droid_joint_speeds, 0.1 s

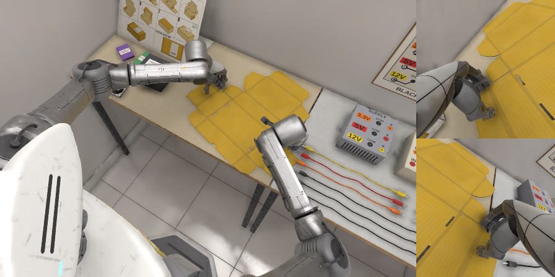R joints 37 30 -46 97 24 -89 68, 658 -169 822, -19 6 -98, 95 -26 -20, 49, tips 13 18 134, 25 84 136, 6 84 135, -11 84 131. L joints 55 38 -62 77 52 -61 36, 751 193 823, -20 5 -98, -95 25 21, 50, tips 13 -18 134, 25 -84 135, 6 -84 135, -11 -84 131. Torso joints 755. Base. Camera 122 -209 1751, 40 28 -88, 55 -84 -2

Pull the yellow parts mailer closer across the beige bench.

[-0.01, 0.05, -0.11, 0.15, 0.01, -0.04, 0.15, 0.53, 0.000, 0.000, 0.000, 0.000, 0.000, 0.000, 0.000, 0.000, 0.000, 0.000, 0.000, 0.000, -0.10, 0.12, 0.02, 0.22, -0.06, -0.03, 0.08, 0.52, 0.000, 0.000, 0.000, 0.000, 0.000, 0.000, 0.000, 0.000, 0.000, 0.000, 0.000, 0.000, 0.007, 0.000, 0.000, 0.00]
